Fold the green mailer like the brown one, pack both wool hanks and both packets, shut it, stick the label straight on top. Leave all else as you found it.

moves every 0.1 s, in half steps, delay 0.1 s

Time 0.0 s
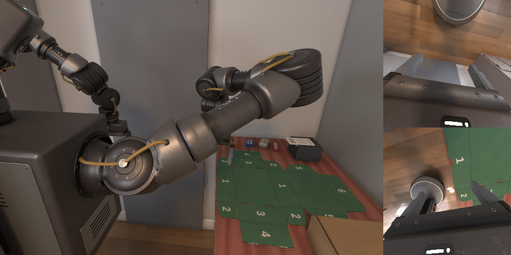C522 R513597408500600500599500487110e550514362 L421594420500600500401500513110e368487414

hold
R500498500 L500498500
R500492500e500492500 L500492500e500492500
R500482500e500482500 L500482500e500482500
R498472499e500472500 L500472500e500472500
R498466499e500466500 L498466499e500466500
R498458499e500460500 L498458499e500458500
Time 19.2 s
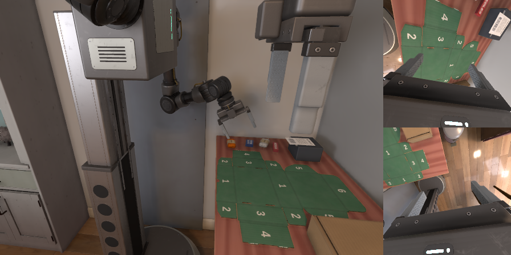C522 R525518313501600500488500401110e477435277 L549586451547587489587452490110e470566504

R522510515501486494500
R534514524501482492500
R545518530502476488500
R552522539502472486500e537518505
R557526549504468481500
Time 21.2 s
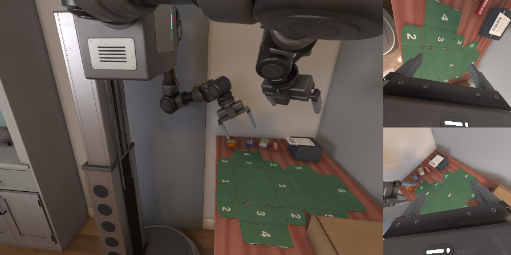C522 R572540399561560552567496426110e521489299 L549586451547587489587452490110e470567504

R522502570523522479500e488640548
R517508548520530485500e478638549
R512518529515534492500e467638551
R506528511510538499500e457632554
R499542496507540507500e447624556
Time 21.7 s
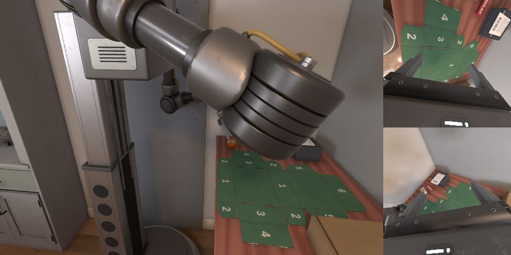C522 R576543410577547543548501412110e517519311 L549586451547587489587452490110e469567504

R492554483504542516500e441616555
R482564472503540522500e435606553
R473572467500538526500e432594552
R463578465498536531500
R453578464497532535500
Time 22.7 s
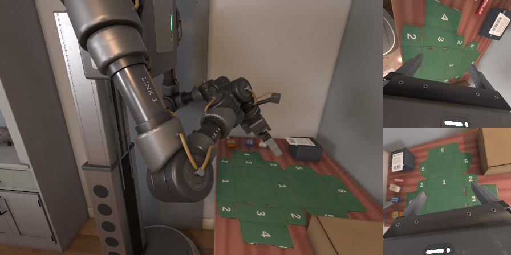C522 R558575397559581504496508400110e486556333 L549586451547587489587452490110e470566504

R450546487499510524500
R458536490499508520500
R469526492498506516500
R481514496499504510500
R490508499
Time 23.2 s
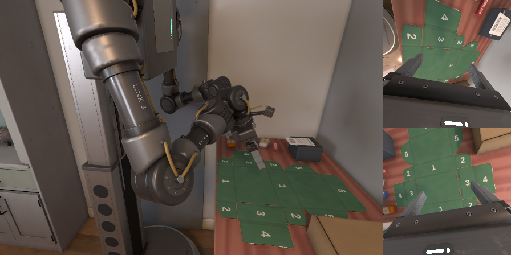C522 R548583395545589500488506401110e479561337 L549586451547587489587452490110e470566504

hold
hold
hold
R514530498499494506460 L483528476503498510500
R526562496498490512460 L467556452505498522500
R534586497496486517460 L457576435508496529500
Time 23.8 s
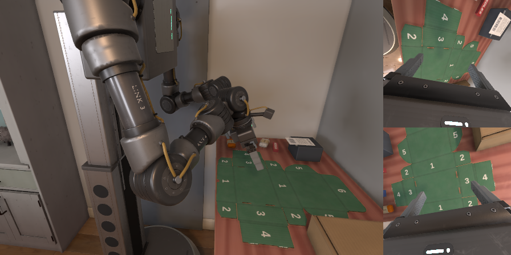C522 R550588394542591501491505401101e475563342 L546591447542590491590457490110e472567503

R536586497494484517460 L455576434506496531500
R534586495494484517460 L455574434508496529500
R534586495494484517469 L452574432506498529500
R534586495496484517500 L452574432506498529500
R532578498496486515500 L457568437506496527500
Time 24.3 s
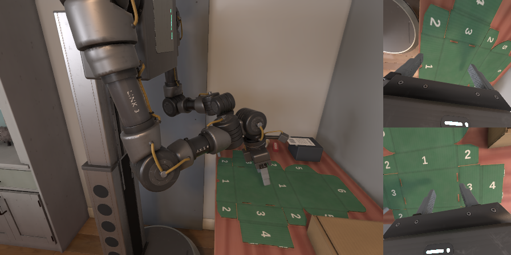C522 R558607393530595501502501400044e473565359 L537607433522597497597478490110e474568489

R520552499497490510500 L470544458505498520500
R508524499 L485520482
R500504500 L498502498
hold
hold
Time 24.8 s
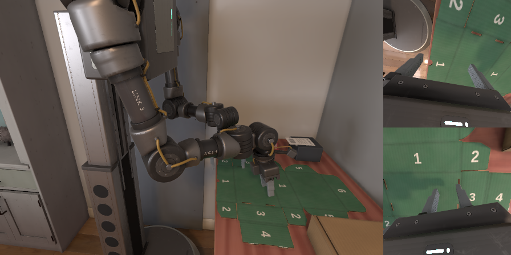C522 R561616393524597502507500400041e476564363 L532614426511599499599489491110e475567483

hold
hold
L502500500
hold
hold
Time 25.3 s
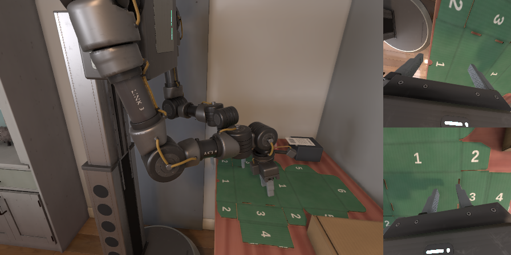C522 R561616393524597502507500400041e476564363 L532614426511599499599489491110e475567483

R500528502 L506522497501500506500
R500556502 L510544497501500510500
R500562502 L512552496502500512500
R502544500 L510544501501500508500
R500532502 L506532499
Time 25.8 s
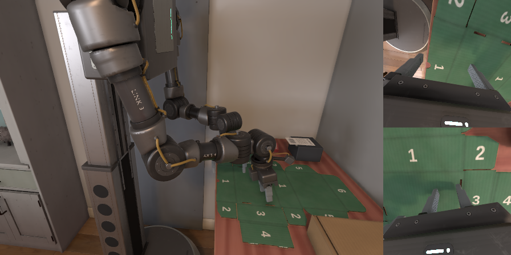C522 R561624393524597502507500400041e476564365 L534621425505600500599495491110e478567480

R500534500 L504524501
R500536500
L508508501
hold
R498536500
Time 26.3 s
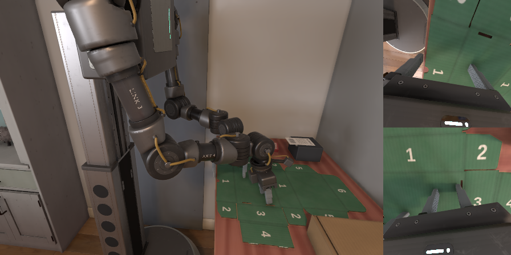C522 R561624393525597502507500400041e476564365 L534625425505600500599495491110e479567480

hold
L508502499
L510502499
L512500498
L516502498
L516502500
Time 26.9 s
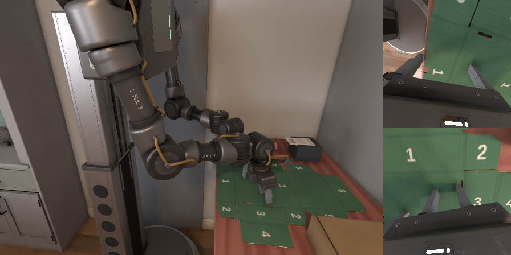C522 R561624393525597502507500400041e476564365 L535625425505600500599495491110e479567480

hold
hold
L508498501491498495500
L508494501485498492500
L508492501478498487500
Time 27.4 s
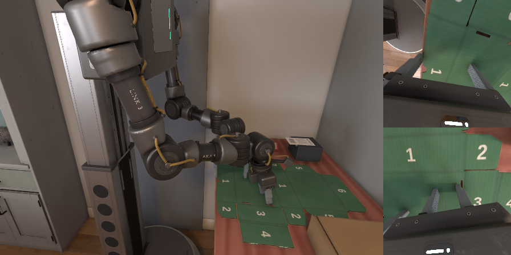C522 R561624394525597502507500400041e476564365 L535624425506600496599493492110e477567481

L508490501478502487500
L508490497478512487500
L507490491482522486500
L507488491486522486500
L507482495492516487500
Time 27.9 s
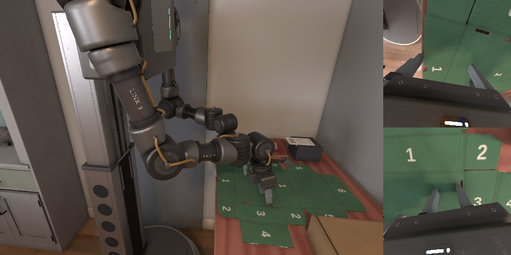C522 R561624394525597502507500400041e476564365 L535622424516596479597481484110e470568487

L512476496494508489500
L514470498499502490500
L522462499501496492500
L530454498503494494500
L544452496505492495500
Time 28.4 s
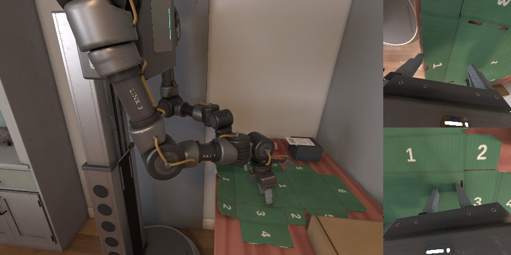C522 R561624394525597502507500400041e476564365 L536616424522595477595474482110e471568490

L554454495508492497500
L568462493510490499500
L578476491510490499500
L587494490508490499500
L589514490506492501500
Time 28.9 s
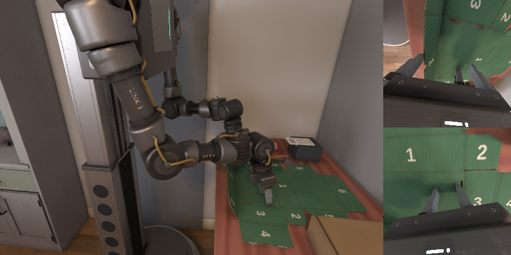C522 R561624394526597502507500400041e476564365 L546606423523596486596475486110e481566480

L585534490506494503500
L576550492507498505500
L564564493505500505500
L546568496505500503500
L526552498502500502500
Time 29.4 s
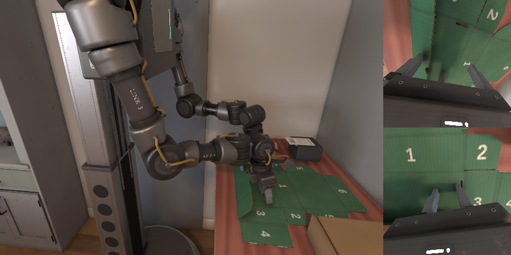C522 R561624394525597502507500400041e476564365 L562614421518598492597481488110e496562474

L518538502
L508510503497500490500
L497480505496500486500
L485452506494500485500
L475434507494500487500
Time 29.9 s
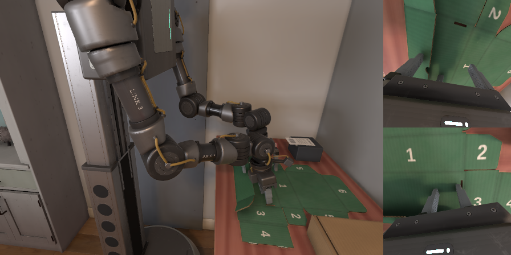C522 R561624394525597502507500400041e476564365 L562613421517598492598482488110e494563475

L465432507494500489500
L460438505495500491500
L473460506
L488484504
hold
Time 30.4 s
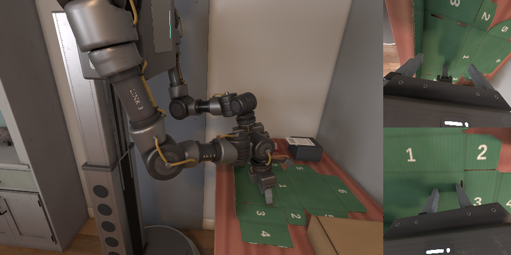C522 R561624394525597502507500400041e476564365 L553599422524596488596474489110e484566476

hold
hold
hold
L508504499
L510506499
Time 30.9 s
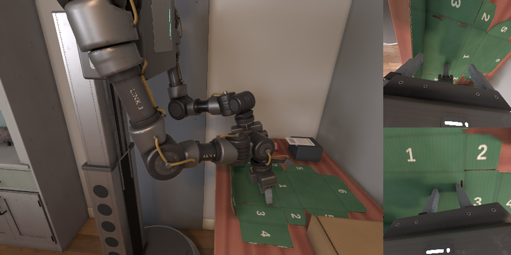C522 R561624394525597502507500400041e476564365 L553599422524596488596474489110e484566476

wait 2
L506504501
hold
L506504501500500500460
L491506521494482503460
L471508552487454506460
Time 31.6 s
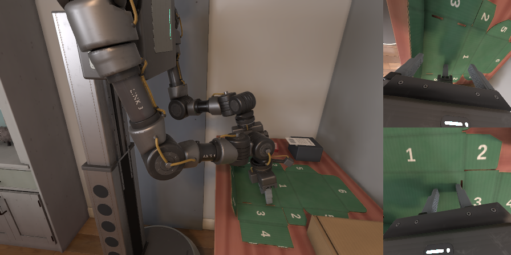C522 R561624394525597502507500400041e476564365 L553600424525596488597475495090e484566477

L450512579479428507460
L443510588477420507463
L444512592477418507500
L446512592475420509500
L446512590477420507500
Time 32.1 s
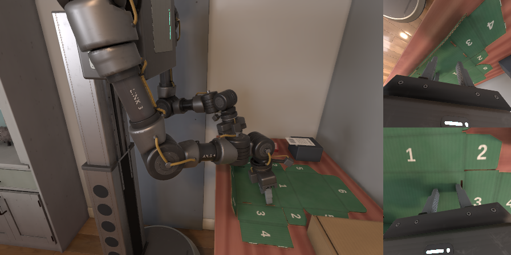C522 R561624394525597502507500400041e476564365 L538602445527595486580486558046e462568490

L446512590477420507500
L457522581479428507500
L470540563481440509500
L484564547485448506500
L499584534487454506500
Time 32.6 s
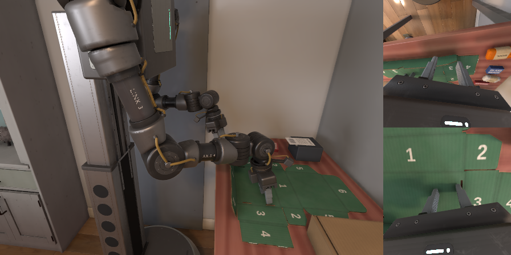C522 R561624394525597502507500400041e476564365 L529608460530594485543500590046e441564494

L516580530490460503500
L537556519494468503500e521508489
L562530514502476500500e561516530
L582516507506480497500e586520541
L590508496508484497500e600516541
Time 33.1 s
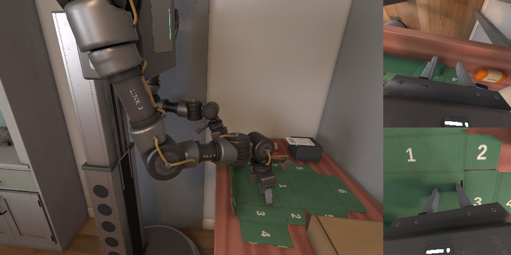C522 R561624394525597502507500400041e476564365 L540620465533594492517503599046e447565494

L588502482508492499500e604514524
L575496457e598508509
L558494438502500500500
L532496421498500500500
L503504417494500503500
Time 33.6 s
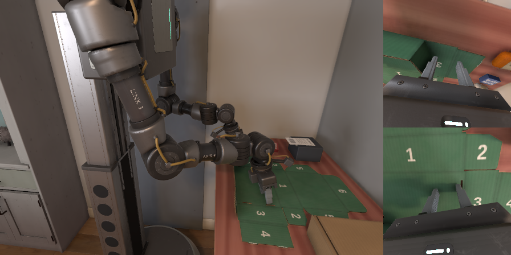C522 R561624394525597502507500400041e476564365 L553619455534594495514500599046e469567497

L473512421493500505500
L451520434
L478510457500500502500
L538486483504500499500
L601468502504500501500
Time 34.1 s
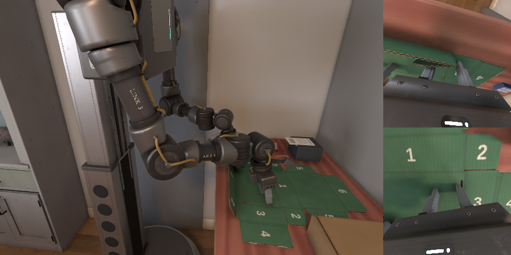C522 R561624394526597502507500400041e476564365 L548620442533594493514502599046e474567495

L628472519501500506500
L634486532498498512500
L635496542496498517500
L625506541497500521500
L608514536497502525500
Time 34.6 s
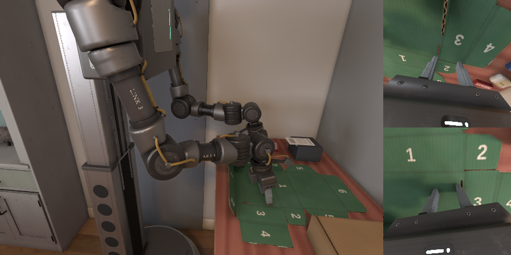C522 R561624394525597502507500400041e476564365 L580616450522597492514505599046e492564477

L576530522500508532500
L544546510503514540500
L518550500505514534500
L508544497503508520500
L501530490
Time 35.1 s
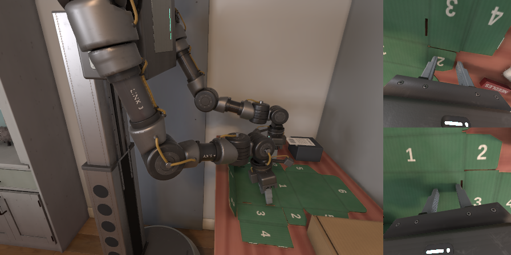C522 R561624394525597502507500400041e476564365 L588624451499600493520507598046e514554471

L500516482
L502508482
L502508486
hold
hold
